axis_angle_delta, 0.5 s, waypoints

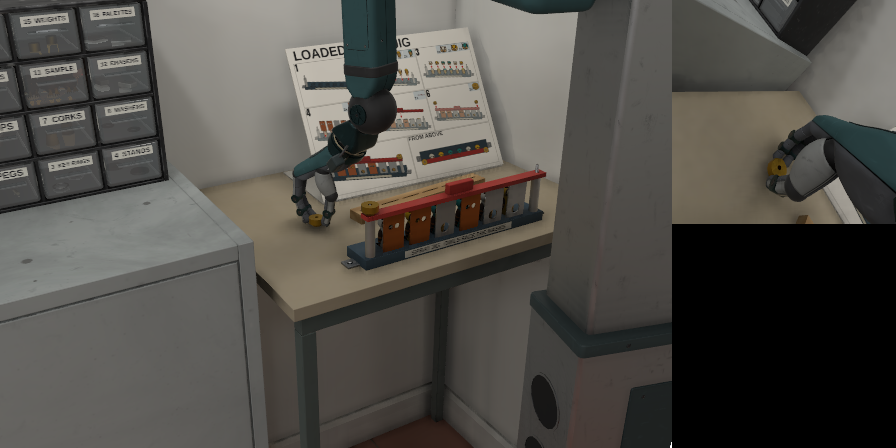R 434 291 23, 2 -2 -100, 79 61 0, 21, tips 14 27 124, 24 62 125, 6 63 125. Base. Camera -722 516 551, 89 -20 -42, -23 -97 -2

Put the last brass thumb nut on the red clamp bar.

position: -1.8 -9.8 4.4; rotation: 0.02 0.03 -1.00 10.1; gripper: 0.6; thumb: 0.1 1.2 -0.3; index: -0.1 -0.5 -0.2; middle: 0.0 -0.4 -0.2
base: 0.0 0.0 0.0
